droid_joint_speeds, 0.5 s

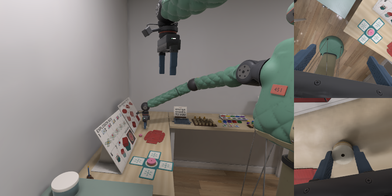R joints 8 79 -32 70 87 -63 4, 550 -927 874, 0 1 -100, -33 -95 -1, 42. L joints 107 20 -83 106 -72 97 -92, 633 -111 1444, 0 0 -100, 0 -100 0, 110. Torso joints 881. Base. Camera 824 419 1457, -21 -96 -20, -98 21 0

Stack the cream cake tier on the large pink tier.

[-0.07, 0.18, -0.01, 0.52, -0.05, 0.02, 0.47, 0.64, 0.00, 0.00, 0.00, 0.00, 0.00, 0.00, 0.00, 0.00, 0.000, 0.000, 0.000, 0.000]
